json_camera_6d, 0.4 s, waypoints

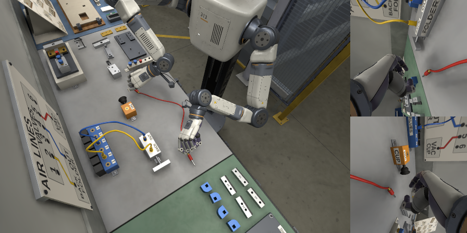R -208 -163 988, -54 -1 84, -66 63 -41, 14, tips 18 26 107, 17 68 107, 6 43 74, -10 40 66, -21 39 59. L 74 144 811, 32 90 31, 79 -43 44, 14, tips 17 -27 107, 17 -68 108, 7 -44 74, -10 -40 66, -21 -39 59. Base. Camera 842, 4 -51 -86
{"right": {"position": [-0.208, -0.163, 0.988], "rotation": [0.522, 0.780, 0.346, -0.663, 0.626, -0.411], "gripper": 0.014, "thumb": [0.018, 0.026, 0.107], "index": [0.017, 0.068, 0.107], "middle": [0.006, 0.043, 0.074], "ring": [-0.010, 0.040, 0.066], "little": [-0.021, 0.039, 0.059]}, "left": {"position": [0.074, 0.144, 0.811], "rotation": [-0.528, -0.099, 0.843, 0.785, -0.435, 0.441], "gripper": 0.014, "thumb": [0.017, -0.027, 0.107], "index": [0.017, -0.068, 0.108], "middle": [0.007, -0.044, 0.074], "ring": [-0.010, -0.040, 0.066], "little": [-0.021, -0.039, 0.059]}, "base": [0.000, 0.000, 0.000]}

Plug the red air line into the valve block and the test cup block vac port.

{"right": {"position": [-0.206, -0.154, 1.012], "rotation": [0.442, 0.759, 0.478, -0.656, 0.636, -0.405], "gripper": 0.014, "thumb": [0.017, 0.026, 0.107], "index": [0.017, 0.068, 0.107], "middle": [0.006, 0.043, 0.074], "ring": [-0.010, 0.041, 0.065], "little": [-0.021, 0.039, 0.059]}, "left": {"position": [0.066, 0.166, 0.831], "rotation": [-0.326, -0.076, 0.942, 0.875, -0.403, 0.270], "gripper": 0.014, "thumb": [0.018, -0.026, 0.106], "index": [0.017, -0.068, 0.108], "middle": [0.007, -0.044, 0.074], "ring": [-0.010, -0.040, 0.065], "little": [-0.021, -0.039, 0.059]}, "base": [0.000, 0.000, 0.000]}
